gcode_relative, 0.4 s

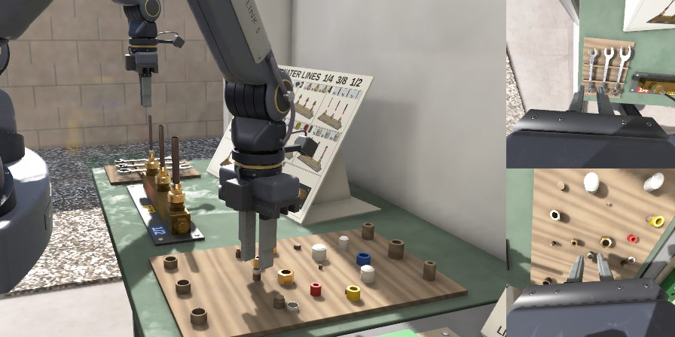R 442 -200 825, 0 0 -100, 39 -92 0, 25. L 409 492 950, 0 0 -100, 0 -100 0, 24. Base. Camera 195 -843 1131, 34 91 -26, 94 -35 1

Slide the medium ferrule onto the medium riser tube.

T1 G91 G1 X-0.3 Y-0.2 Z-11.9
